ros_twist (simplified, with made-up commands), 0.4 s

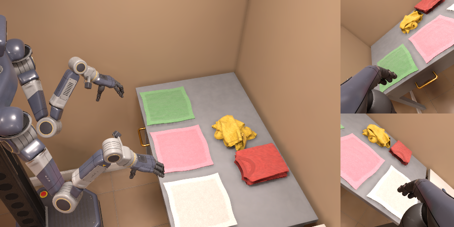R 509 -341 1024, 0 0 -100, 100 0 0, 96, tips 15 -12 123, 21 106 124, 4 106 125, -13 107 122, -28 104 102. L 436 129 1028, 0 0 -100, -100 0 0, 96, tips 15 12 123, 21 -106 124, 4 -106 125, -13 -107 122, -28 -104 102. Base. Camera 394 -1098 2180, 19 66 -73, 96 -27 0

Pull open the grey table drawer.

right_twist: {linear: {x: -0.001, y: -0.001, z: 0.001}, angular: {x: 0.00, y: 0.00, z: 0.00}}
right_gripper: {position: 0.096}
right_thumb: {thumb_x: 0.000, thumb_y: 0.000, thumb_z: 0.000}
right_index: {index_x: 0.000, index_y: 0.000, index_z: 0.000}
right_middle: {middle_x: 0.000, middle_y: 0.000, middle_z: 0.000}
right_ring: {ring_x: 0.000, ring_y: 0.000, ring_z: 0.000}
right_little: {little_x: 0.000, little_y: 0.000, little_z: 0.000}
left_twist: {linear: {x: -0.001, y: -0.001, z: 0.001}, angular: {x: 0.00, y: 0.00, z: 0.00}}
left_gripper: {position: 0.096}
left_thumb: {thumb_x: 0.000, thumb_y: 0.000, thumb_z: 0.000}
left_index: {index_x: 0.000, index_y: 0.000, index_z: 0.000}
left_middle: {middle_x: 0.000, middle_y: 0.000, middle_z: 0.000}
left_ring: {ring_x: 0.000, ring_y: 0.000, ring_z: 0.000}
left_little: {little_x: 0.000, little_y: 0.000, little_z: 0.000}
cmd_vel: {linear: {x: 0.026, y: 0.058}, angular: {z: -0.073}}
